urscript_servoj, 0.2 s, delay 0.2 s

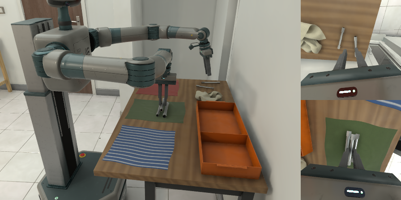R joints 92 18 -96 105 91 -85 -3, 546 -10 48, -1 -1 -100, -100 2 1, 16. L joints 90 39 -88 62 -96 80 -145, 811 384 88, 23 -1 -97, -19 98 -5, 32. Torso joints 632. Base. Camera 639 -1117 625, -13 88 -45, 99 14 -1
servoj([1.6129, 0.3181, -1.6715, 1.8240, 1.5888, -1.4810, -0.0443]) # right
rq_move(223) # right
servoj([1.5789, 0.6809, -1.5338, 1.0772, -1.6714, 1.3922, -2.5378]) # left
rq_move(191) # left
set_torso([0.632])
set_base([0.000, 0.000, 0.0000])

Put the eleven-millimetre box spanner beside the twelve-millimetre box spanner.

servoj([1.6080, 0.3145, -1.6725, 1.8254, 1.5834, -1.4761, -0.0390]) # right
rq_move(255) # right
servoj([1.5295, 0.6454, -1.5288, 0.9202, -1.6750, 1.3112, -2.7468]) # left
set_base([0.000, 0.000, -0.0001])
